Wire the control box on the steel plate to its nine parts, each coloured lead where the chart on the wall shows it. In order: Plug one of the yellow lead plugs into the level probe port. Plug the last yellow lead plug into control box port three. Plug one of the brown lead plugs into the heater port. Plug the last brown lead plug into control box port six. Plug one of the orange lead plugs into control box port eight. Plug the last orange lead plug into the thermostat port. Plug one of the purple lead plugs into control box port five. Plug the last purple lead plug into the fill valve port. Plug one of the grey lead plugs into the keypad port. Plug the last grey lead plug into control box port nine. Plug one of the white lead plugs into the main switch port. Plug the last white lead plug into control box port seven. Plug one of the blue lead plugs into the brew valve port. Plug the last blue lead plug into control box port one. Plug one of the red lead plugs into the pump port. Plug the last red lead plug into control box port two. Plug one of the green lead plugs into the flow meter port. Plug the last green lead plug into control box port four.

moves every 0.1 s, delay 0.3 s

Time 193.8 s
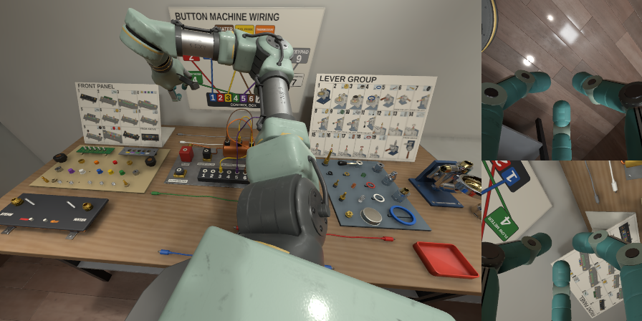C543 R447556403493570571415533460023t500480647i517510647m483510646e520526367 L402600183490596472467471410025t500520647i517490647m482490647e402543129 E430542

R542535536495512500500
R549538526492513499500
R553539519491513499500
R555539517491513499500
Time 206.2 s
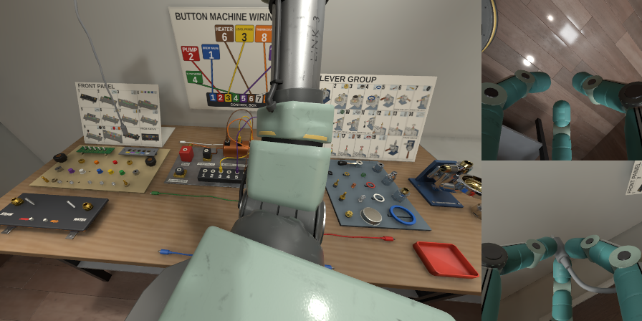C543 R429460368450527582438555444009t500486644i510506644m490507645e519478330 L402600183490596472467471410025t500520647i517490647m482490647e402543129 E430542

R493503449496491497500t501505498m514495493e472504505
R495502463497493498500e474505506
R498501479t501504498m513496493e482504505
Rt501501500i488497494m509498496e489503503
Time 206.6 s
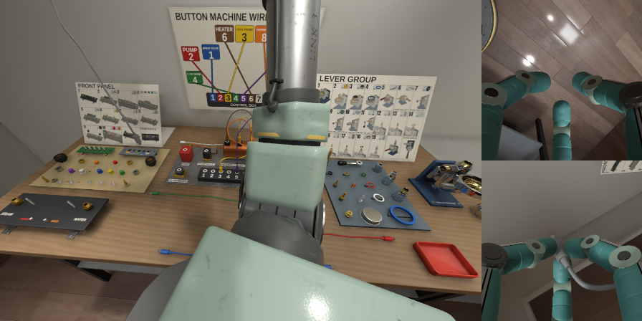C543 R425462347441533573449555434009t500486644i510506644m490507644e515477329 L402600183490596472467471410025t500520647i517490647m482490647e402543130 E430542

hold
hold
hold
hold
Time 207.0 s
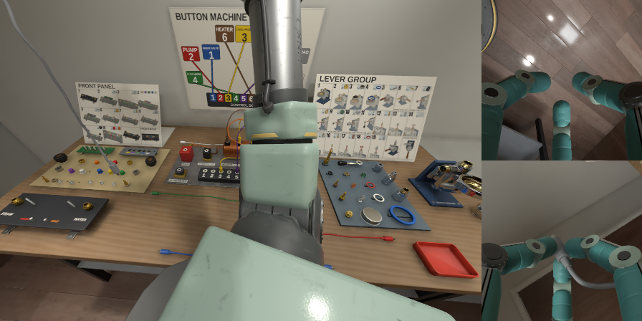C543 R423462337437536569454554430009t500486644i510506645m490507645e509478330 L402600183490596472467471410025t500520647i517490647m482490647e402543130 E430542

hold
hold
R502500501
hold
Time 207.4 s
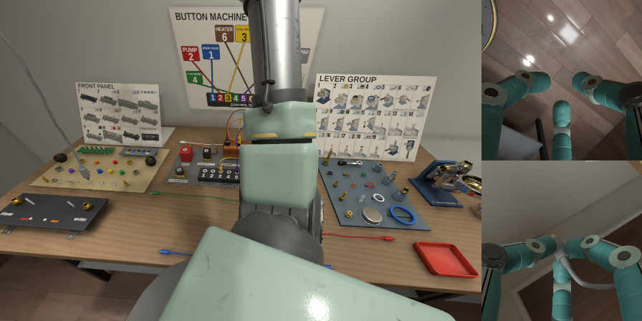C543 R423462337437536569454554430010t500486645i510506645m490507645e509479331 L402600183490596472467471410025t500520647i517490647m482490647e402543130 E430542

hold
R502499501
hold
hold
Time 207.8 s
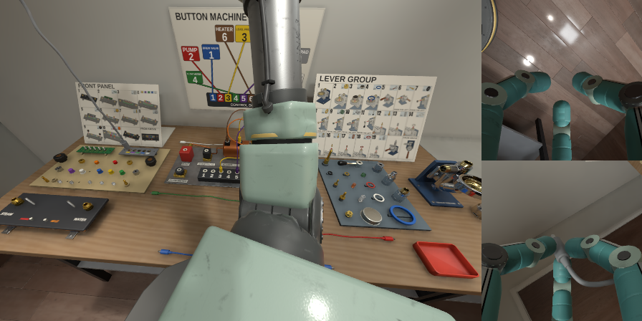C543 R423463338437536569454554430010t500486645i510506645m490507645e509479331 L402600183490596472467471410025t500520647i517490647m482490647e402543130 E430542

hold
hold
hold
hold
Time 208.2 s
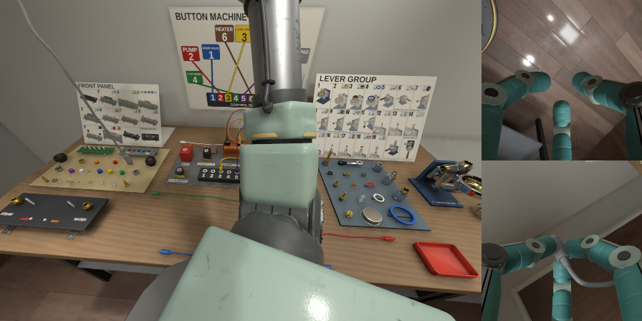C543 R423463338437536569454554430010t500486645i510506645m490507645e509479331 L402600183490596472467471410025t500520647i517490647m482490647e402543130 E430542

hold
hold
hold
Rt501502499
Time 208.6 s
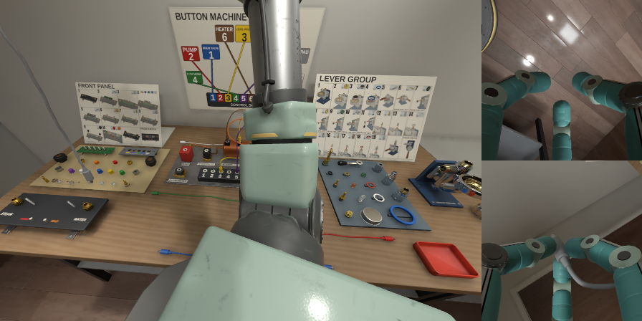C543 R423463338437536569454554430010t500486645i510506645m490507645e509479331 L402600183490596472467471410025t500520647i517490647m482490647e402543130 E430542

Rt501502499
hold
hold
Rt501501499 B501507500
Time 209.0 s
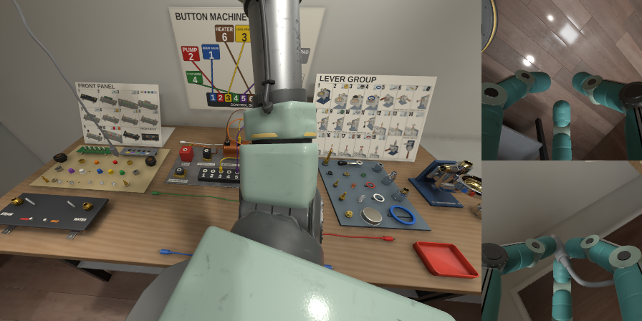C543 R423463338437536569454554430010t500486645i510506645m490507645e509479331 L402600183490596472467471410025t500520647i517490647m482490647e402543130 E430542

Rt501501499 B504520500
B506533500
R496497490501500499500t501502500 B506536500
Rt501502500 B505529500
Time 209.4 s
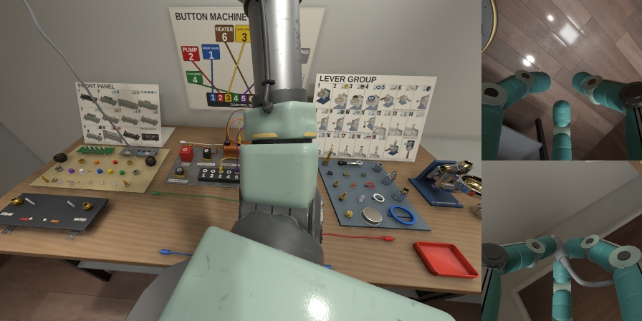C543 R423463338437536569454554430010t500486644i510506645m490507645e509479330 L402600183490596472467470411025t500520647i517490647m482490647e402543129 E430542

Rt501502500 B503514499
B501504495
B501500488
B503501478
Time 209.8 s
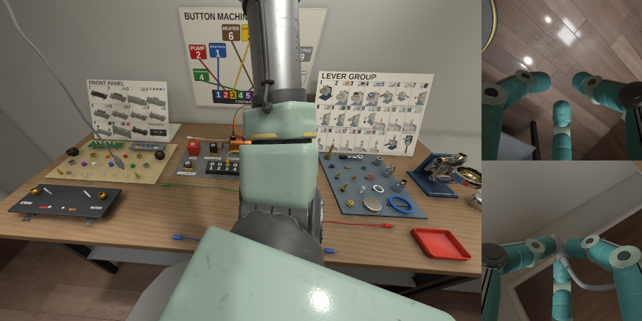C542 R422462337437536569455555430010t500486645i510506645m489507645e510479332 L403601183490596473467471410025t500520647i517490647m482490647e403543131 E430542

B505502470
B506505462
B507507455
Rt501502499 B509507447
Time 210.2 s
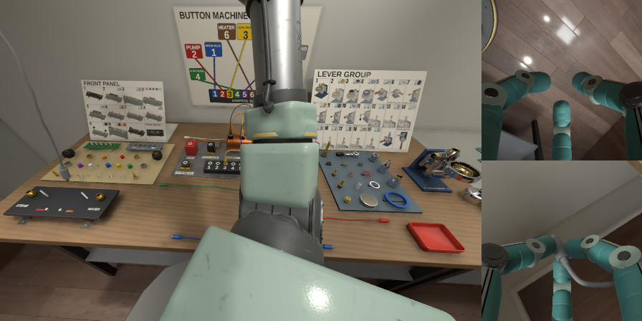C543 R424463339437536569454554429010t500486645i510506645m489507645e509479330 L402599183489595472466470411025t500520647i517490647m482490647e400542129 E430542

Rt501502499 B510507440
Rt501502499 B511507434
Rt501501499 B511508428
Rt501501499 B512509423
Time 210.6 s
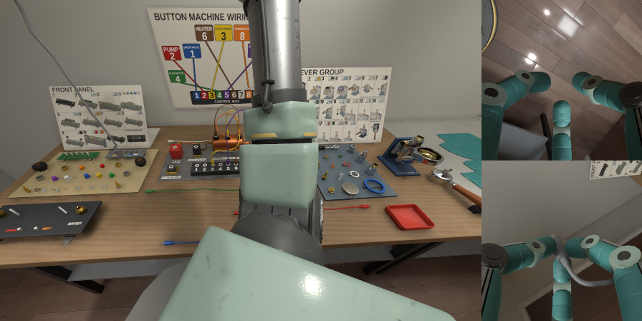C543 R423463338437536569454555430010t500486645i510506645m489507645e509479332 L402601183490596473467471410025t500520647i517490647m482490647e402543131 E430542

Rt501501499 B513510419
Rt501502499 B514510416
Rt501502499 B514510413
B514510411
